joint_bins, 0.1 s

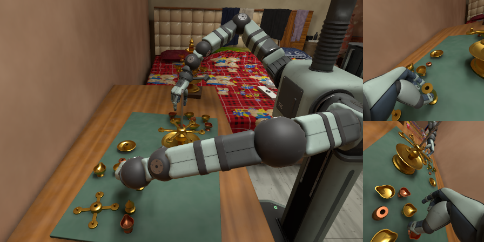R joints 144 47 24 112 20 -18 -74, 493 -218 100, -1 -1 -100, 65 76 -1, 35, tips 13 7 105, 13 72 106, 5 37 63, -8 34 56. L joints 105 34 43 62 5 -44 -47, 623 182 54, -26 -43 -86, -85 53 -1, 8, tips 12 -24 104, 13 -52 105, 5 -37 61, -8 -34 54. Torso joints 618. Base. Camera 508 693 547, -2 -87 -50, -100 1 2

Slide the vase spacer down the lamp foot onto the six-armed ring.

128 128 128 128 128 128 128 110 128 128 128 128 128 128 128 128 128 128 128 128 128 128 128 128 128 128 128 0 128 128 128 128 128 128 128 128 127 128 128 128 128 128 128 128
